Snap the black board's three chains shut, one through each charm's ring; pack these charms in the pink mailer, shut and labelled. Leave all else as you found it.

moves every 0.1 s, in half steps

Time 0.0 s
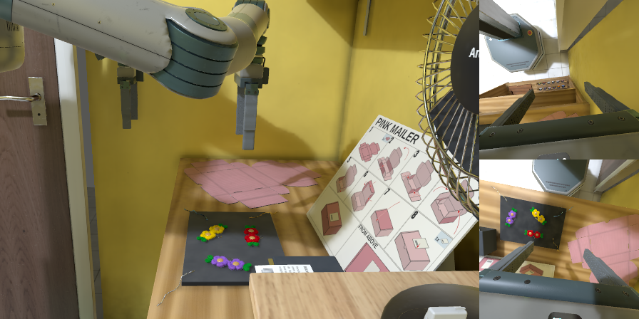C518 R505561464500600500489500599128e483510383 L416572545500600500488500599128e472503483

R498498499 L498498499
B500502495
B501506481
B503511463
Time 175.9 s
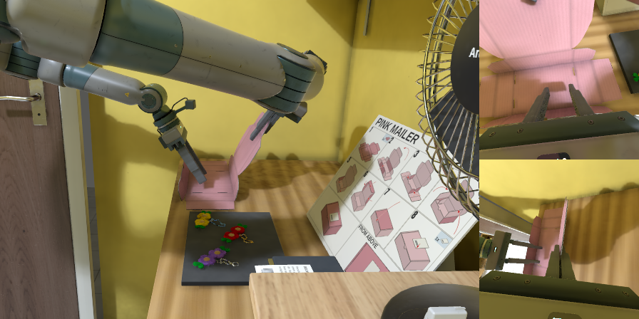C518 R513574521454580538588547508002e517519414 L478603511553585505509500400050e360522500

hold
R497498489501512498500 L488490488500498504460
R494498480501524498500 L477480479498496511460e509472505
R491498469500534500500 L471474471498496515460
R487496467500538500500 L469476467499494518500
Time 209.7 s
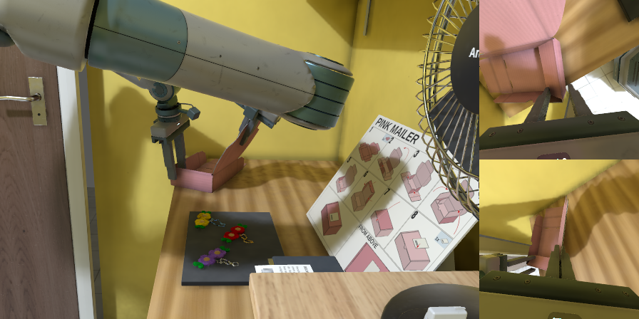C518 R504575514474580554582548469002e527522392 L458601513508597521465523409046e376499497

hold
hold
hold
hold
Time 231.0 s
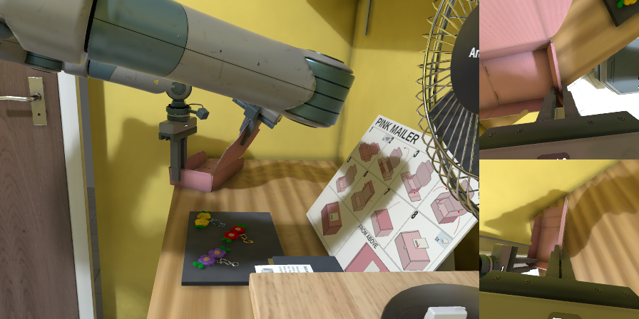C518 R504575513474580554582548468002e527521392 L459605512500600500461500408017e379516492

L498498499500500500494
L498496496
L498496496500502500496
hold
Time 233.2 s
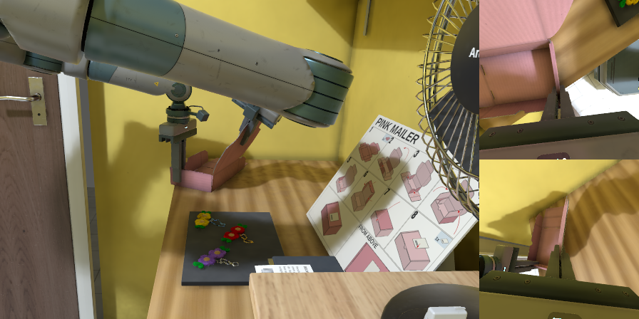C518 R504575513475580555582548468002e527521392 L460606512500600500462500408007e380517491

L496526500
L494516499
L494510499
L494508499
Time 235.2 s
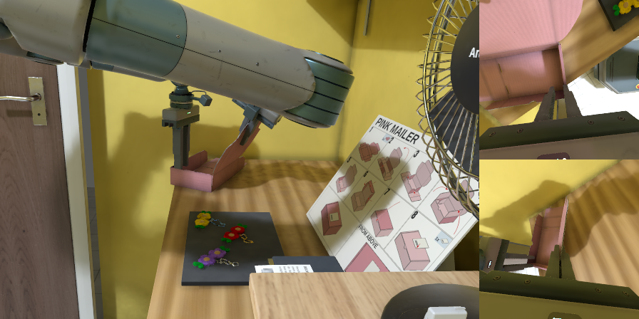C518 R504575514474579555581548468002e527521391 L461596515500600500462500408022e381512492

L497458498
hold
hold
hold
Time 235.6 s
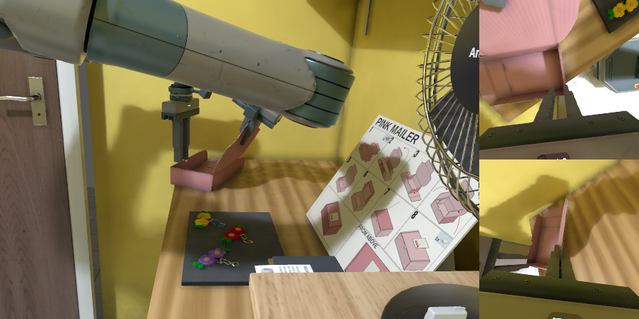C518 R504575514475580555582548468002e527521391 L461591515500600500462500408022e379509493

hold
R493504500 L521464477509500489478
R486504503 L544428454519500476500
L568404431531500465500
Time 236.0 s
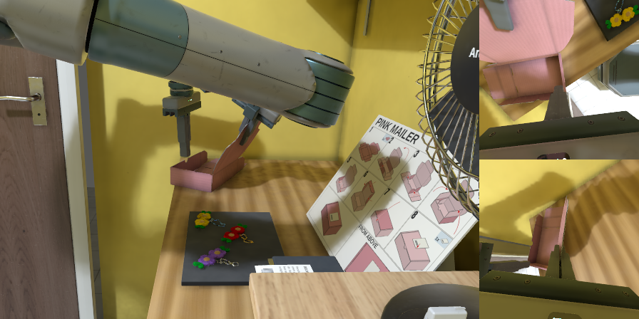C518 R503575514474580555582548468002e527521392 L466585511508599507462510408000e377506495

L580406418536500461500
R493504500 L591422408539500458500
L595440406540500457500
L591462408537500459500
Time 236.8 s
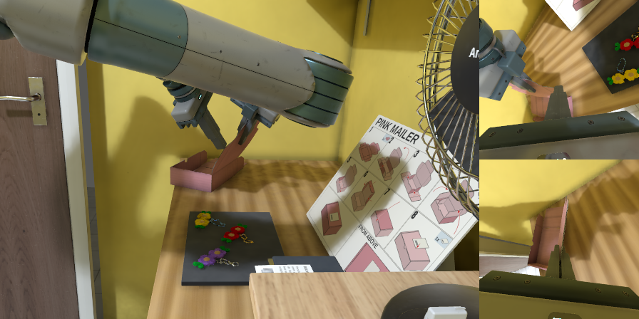C518 R503575514475580555582548468002e527521392 L492572485545579542476556421000e385499490

L533528476511500486500
L522526487
L510514495504500493500
hold
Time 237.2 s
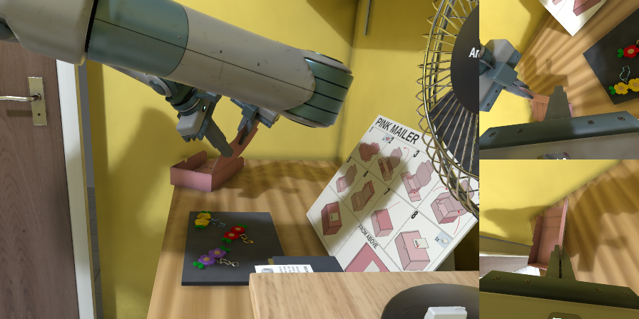C518 R503575514475580555582548468002e527521392 L496575483549575545479560423000e389503487

hold
hold
R497502498 L497498498
R497502498501502498500 L497500498
R493500500 L504512505
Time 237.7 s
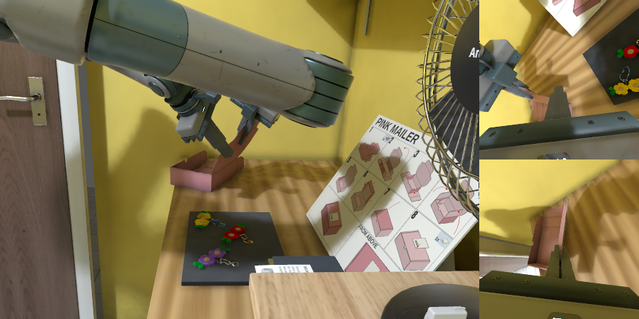C518 R503575514475580555582548468002e527521392 L496576482549574546480561423000e389504487

R490502501 L514526516
L521536522
L519534526
L495514523497500501500
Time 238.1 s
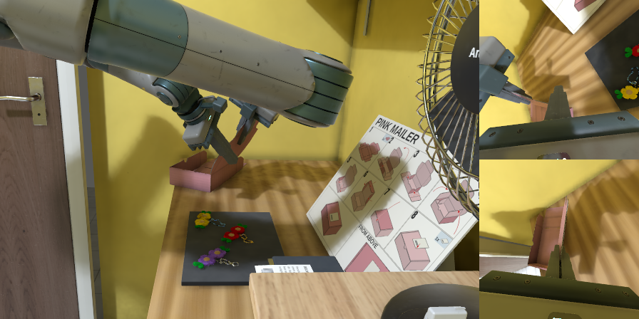C518 R502575514475580555582548467002e527521393 L500581486549574546479561423000e390507485

L466488521495500501500
L446470523487502502500
R495500501 L440466529477506503500
L449470537465508504500
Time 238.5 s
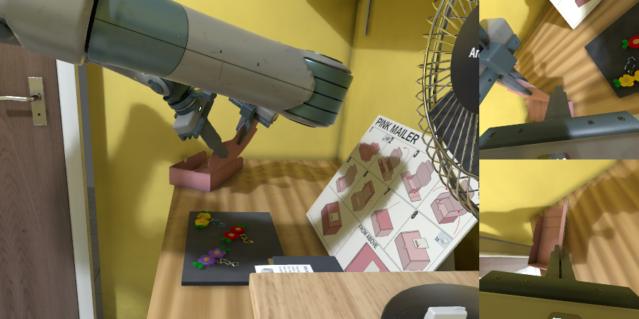C518 R502575514475580555582548467002e527521393 L492578490549579538477553419000e383505491

L461476544455510508500
L476484547448512508500
L490488548445514506500
L501494548443514505500
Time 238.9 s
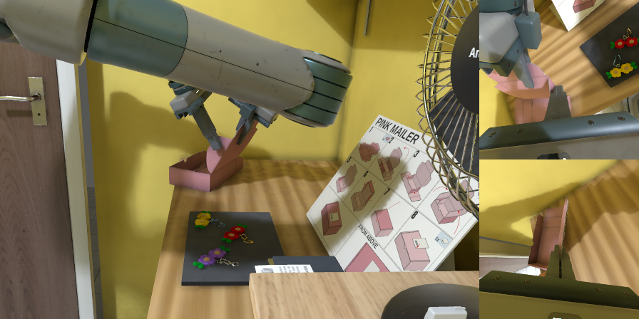C518 R502575514475580555581548467002e527521393 L488575498546588510469526409000e373503497

L513500548446512504500
L529508541456510504500
L540516534468506502500
L536514517481504500500
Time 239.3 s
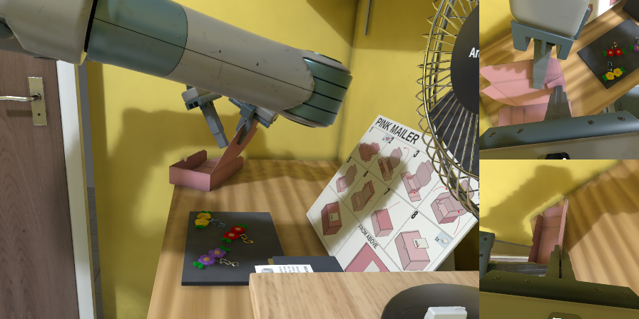C518 R502575515475580555581548467002e527521392 L493577504543589484463501407000e381509492

hold
L495500504
L472492500
L452482490
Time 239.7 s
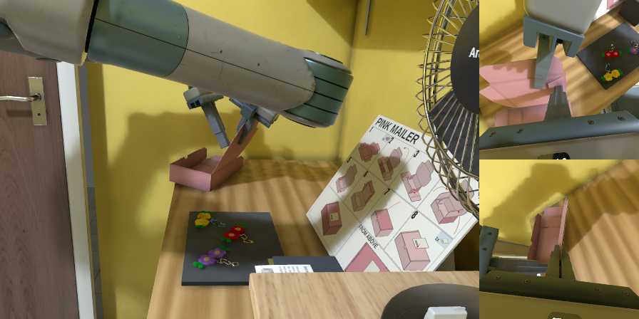C518 R502574515475580555582548467002e527521393 L492577505543588482462500407000e383510490

L436474478
L445474476
hold
R498502496499500497500 L484492492
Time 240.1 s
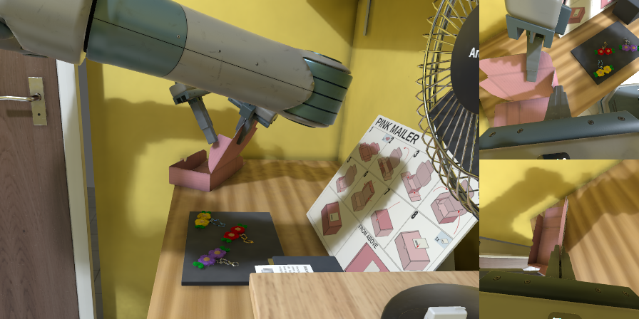C518 R502574515475580555582548467002e527521392 L485573502544588483463501407000e371508498

R499502497
hold
L497498498
hold
L489496495
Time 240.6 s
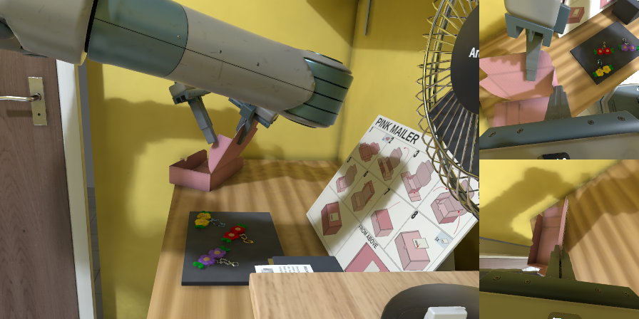C518 R502575515476580555581548467002e527521392 L485573502543588483463500407000e371508498

L463494492502500504500
L430492488504500509500
L390490480505500515500
L363488475506500518500
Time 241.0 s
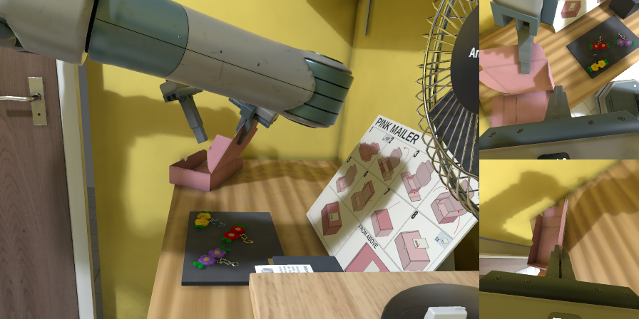C518 R502575515475580555581548467002e527521392 L475573500540590485463500407000e363506502

L349486471507500519500
L343486470506502520500
L343484470507502523500
L341486469507502523500
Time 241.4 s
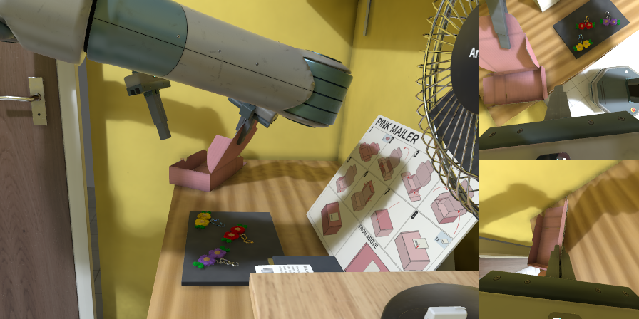C518 R502575515476580555581548467002e527521392 L450570495530595489463501407000e345500509

L343486470507500523500e407458518
L341486469507500523500e409458515
L340486471507500523500e412462510
L341486469507500523500e413464505
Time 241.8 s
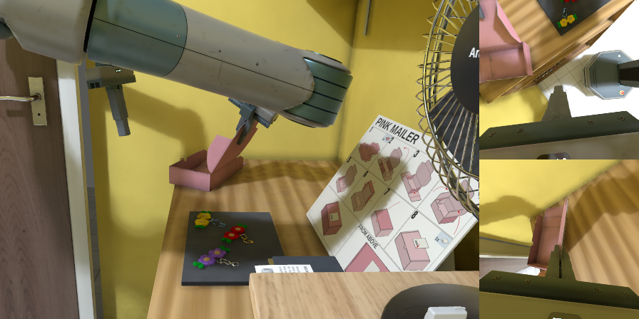C518 R502575515475580555581548467002e527521392 L424568490518598494463501407000e329493512

L343486470505500522500e410466502
L343486470505500522500
L342488472507500523500
L357486474505500522500
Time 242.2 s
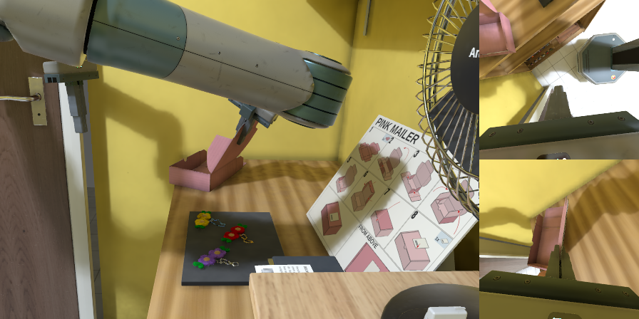C518 R502575515475580555581548467002e527522392 L398566486507600499463501407000e313487512

L402492480
L451494489501500510500
hold
L497498498
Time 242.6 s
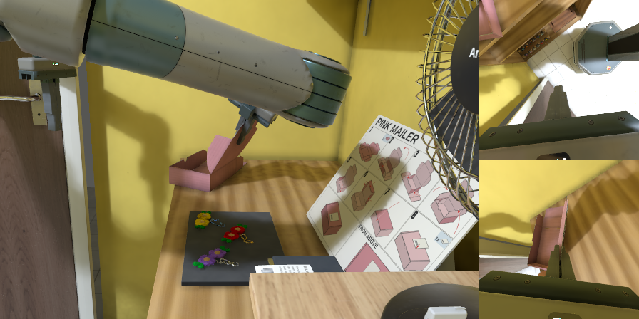C518 R502574515476580555582548467002e527522392 L386565484500600500463500407000e307485511

hold
hold
R493500500 B500499499
R486500508 B500498497
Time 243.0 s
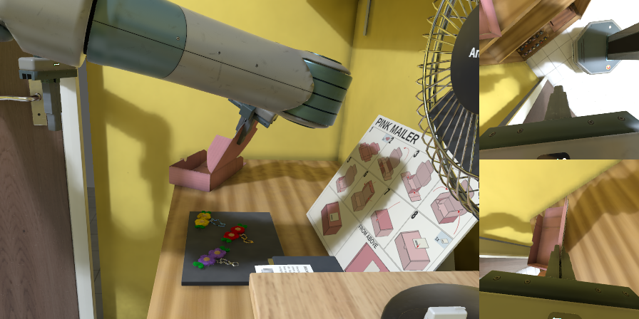C518 R502575514476580555581548467002e527522392 L386565483500600500463500407000e307485511

R476502513501496498500 B500497494
R466502521 B501495491
R456502527501494498500 B501493488
R446502535499492497500 B501491486
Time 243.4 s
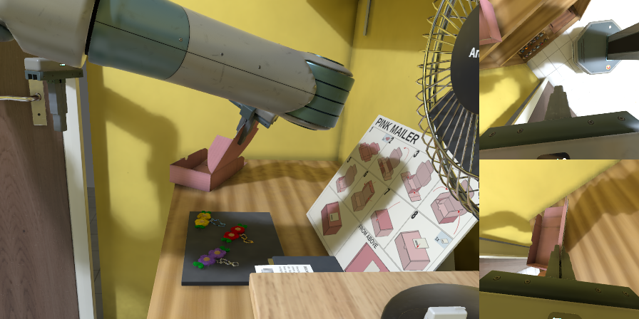C518 R503575514476580556581548466002e528522391 L391565482500600500461500408000e313485512

R436502540499490497500 B501490484
R425500546499490497500 B501489482
R418500551501490498500 B501488480
R410500555501490498500 B501487479
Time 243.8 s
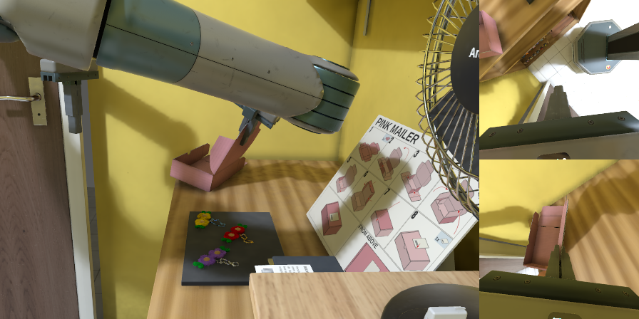C518 R504575513476580555581548466002e530523391 L402565479500600500456500410000e325485513

R408500559501488498500 B501487478
R404500561501488498500 B501487477
R402500562501488498500 B501486477
R402500562499488497500e452494583 B501486477
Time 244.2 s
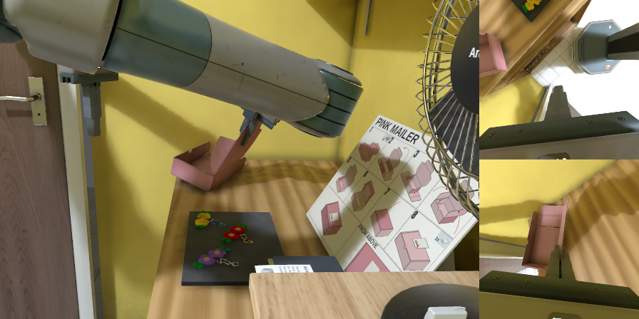C518 R504575513477580556581548466002e530525390 L415565475500600500450500414000e341485513

R404498561499488497500e450494582 B501487478
R408498559499488497500 B501487479
R411498558501488498500 B501488480
R418498553500490500500 B501489481
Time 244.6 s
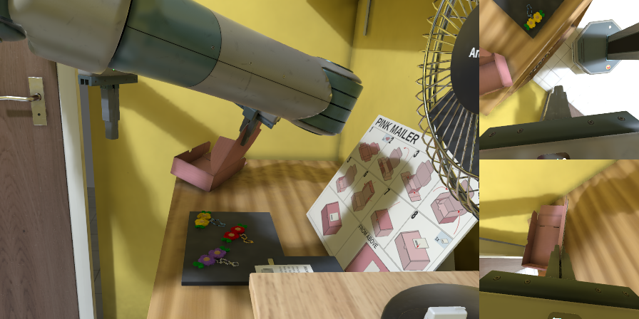C518 R504575513477580555582547466002e530524391 L428565470500600500444500417000e356485513

R427500547500492500500 B501490483
R435498542501492498500 B500491485
R444498534501494498500 B500492487
R453498528501494498500 B501494490
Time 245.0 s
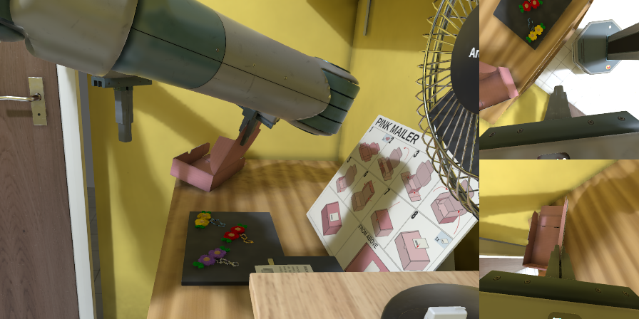C518 R504575513477580555581547466002e529524391 L436565465500600500440500420000e367485512

R467500520 B501496493
R477500514
B500499499
hold
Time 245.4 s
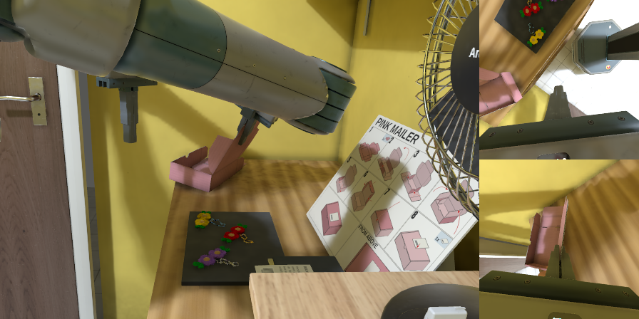C518 R502575514476580555581547466002e528523392 L439565464500600500439500421000e370485512

hold
hold
R499494497500500500500
R502492497500498500500 L501500503
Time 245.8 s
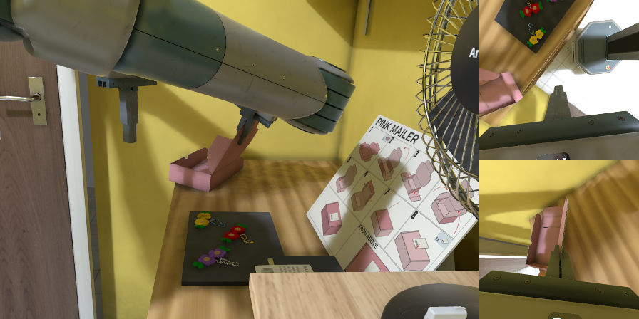C518 R502575514476580555581547466002e528523392 L439565464500600500439500421000e370485512

R513492487500488500500 L501512529504508498500
R525492478500476500500 L502526555508516498500
R529494471500466500500 L502534569509522496500
R524496472500460500500 L505534573511522497500
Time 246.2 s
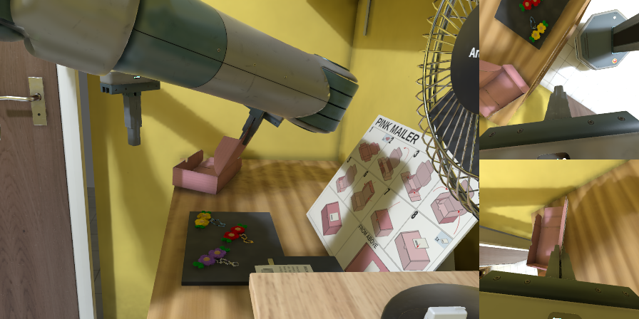C518 R505574511470580551585547475002e529523391 L439569471501600503434503425000e367487512

R518498474500458500500 L504534575512522496500
R513496475500458500500 L504536578512522496500
R511496474500458500500 L503536579512524496500
R507496474500458500500 L504538582514524497500
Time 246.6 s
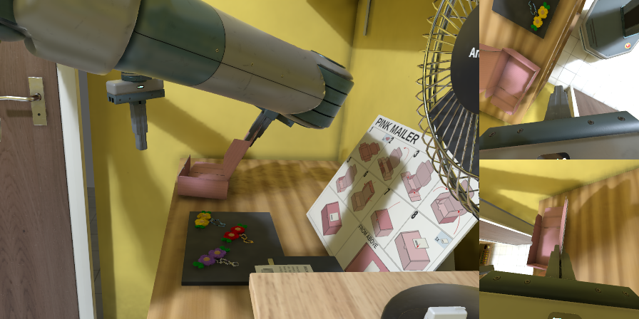C518 R508574507457581541588547500002e527522394 L440576486504599510423509436000e362491513

R504498474502456501500 L504538582514524497500e480514502
R501498475502458501500 L505540585515524498500e485512502
R500496477502458501500 L507544596515528498500
R499496478500462500500 L507550607517532499500
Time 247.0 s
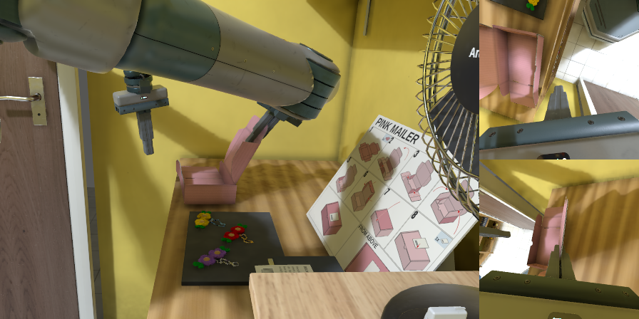C518 R509574503448580530585548522002e523519399 L441583502507598516415515450000e358493513

R496496484500472500500 L507554619519534500500
R494498487500482500500 L507554619520534498500
R495500490 L504538586516524500500
R494502491
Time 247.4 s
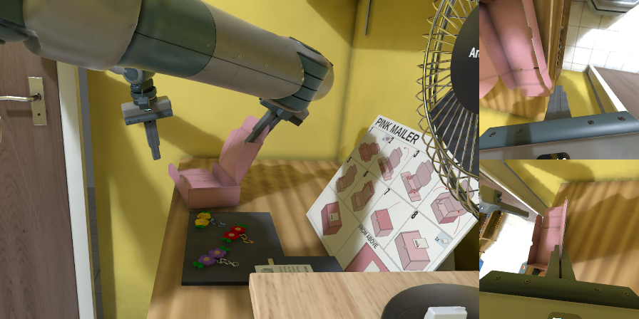C518 R508574502445580524583548531002e520517404 L442592520511596524408519467000e355497513

R492502490
R490502489
R491500492 L499498497501500498500
hold
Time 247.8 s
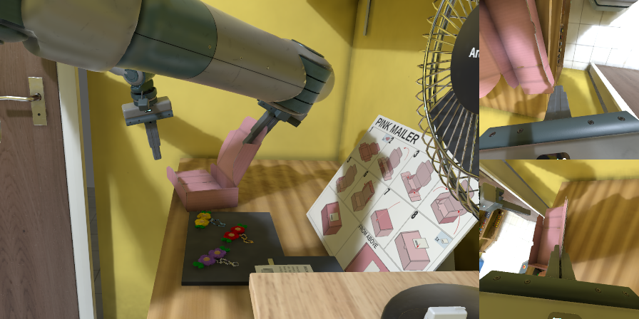C518 R507574501445580524582548530002e521518403 L442592520511596525407519468000e355497513

hold
L501498498
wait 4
L503498495
hold
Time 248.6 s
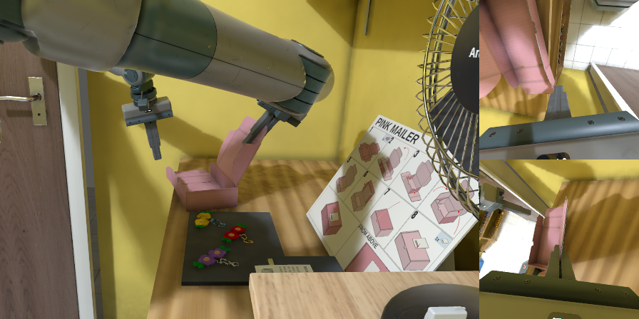C518 R507574501445580524582548531002e521518403 L443592520512596525407520468000e355498513

L503498495
hold
hold
R501502498 L504532498
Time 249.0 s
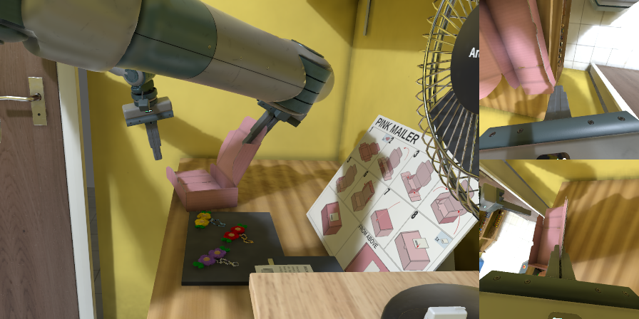C518 R507574501445580524582548531002e521518403 L443592520512596525407520468000e356498513

R501502498503500499500 L508562498e525536497
R499504497 L508578502e531544495
R496504495 L513566510e531536495
R496502495503502499500 L529540518
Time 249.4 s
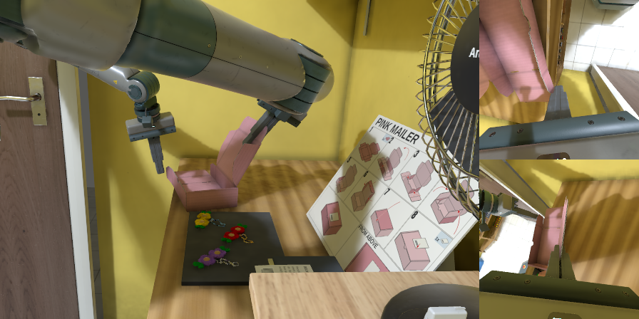C518 R507575501445580524582548531002e520518403 L445604521511596525407519468000e359503512

L550516521
L566500514
L574494501
L574494482
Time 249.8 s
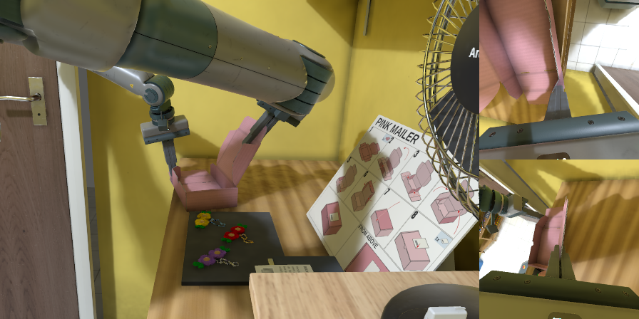C518 R507574501445580524583547530002e521518402 L455605523511596525407519468000e368505511

L571494468
L561492453
L550488441
L530486432
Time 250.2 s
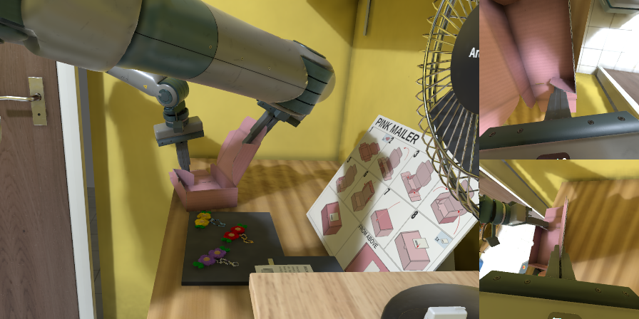C518 R507574501445580524583547530002e521518402 L465604517511596525407519468000e379506509

L510484426
L484488427e503496499
L469492432e495496501
L470496454e492498502
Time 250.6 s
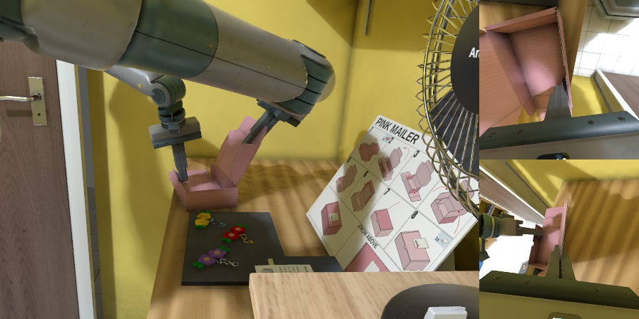C518 R507574501445580524583547531002e521518402 L463602504512596526407520468000e380505509

L483494473e497500501
L497476486e502490501
R502502501 L505452489e506474501
L507430485e505458503
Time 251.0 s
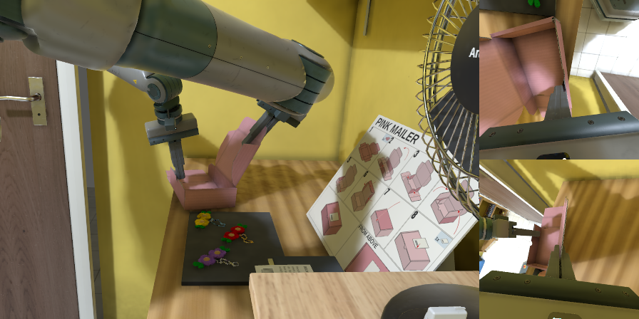C518 R507575501445580523582548531002e521518402 L463598502512596525407520468000e379503509

L505424484
L503442488
hold
hold
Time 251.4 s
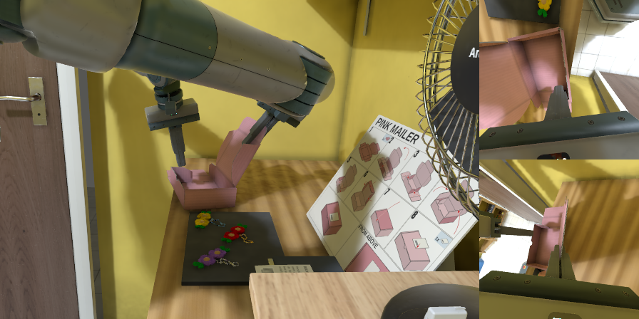C518 R507575501445580524582548530002e521519402 L463589500512596525407520468000e379497510

hold
hold
hold
hold
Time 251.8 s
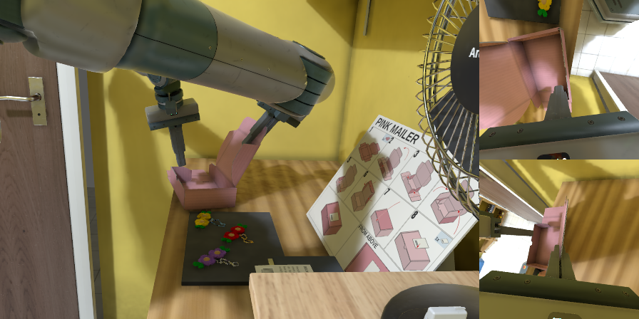C518 R507575501445580524582548530002e521519402 L463589500512596525407520468000e379497510

hold
L498498499
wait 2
R489498495507500485500
R477496491511502474500
